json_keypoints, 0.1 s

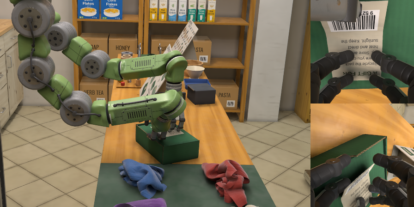R 490 -96 942, -4 76 -64, -4 64 76, 28, tips 19 -22 147, 18 22 147, -18 22 147, -18 -25 146. L 579 -56 929, 0 -1 -100, -14 99 -1, 22, tips 19 19 147, 18 -19 146, -18 -20 147, -18 19 146. Base. Camera 72 -1640 1592, 25 91 -33, 97 -25 3
{"right": {"points": [494.8, -188.0, 1019.5, 491.4, -111.9, 923.7, 489.6, -80.8, 960.7], "thumb": [18.7, -22.2, 146.6], "index": [18.4, 22.2, 146.6], "middle": [-18.4, 22.2, 146.5], "ring": [-18.4, -24.8, 146.4]}, "left": {"points": [578.4, -55.3, 1048.5, 576.0, -35.4, 928.4, 581.9, -76.7, 928.7], "thumb": [18.7, 19.1, 146.7], "index": [18.4, -18.8, 146.4], "middle": [-18.4, -20.1, 146.9], "ring": [-18.4, 18.6, 146.5]}, "base": [0.0, 0.0, 0.000]}

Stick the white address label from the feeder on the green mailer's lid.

{"right": {"points": [496.3, -209.4, 1019.9, 492.7, -133.5, 923.8, 491.2, -102.2, 961.0], "thumb": [18.7, -22.6, 147.1], "index": [18.4, 22.3, 146.6], "middle": [-18.4, 22.9, 147.0], "ring": [-18.4, -31.8, 146.8]}, "left": {"points": [578.9, -54.2, 1044.6, 575.3, -33.3, 924.6, 581.5, -75.4, 924.6], "thumb": [18.6, 19.7, 146.3], "index": [18.4, -19.6, 146.4], "middle": [-18.4, -19.6, 147.4], "ring": [-18.4, 20.7, 147.2]}}
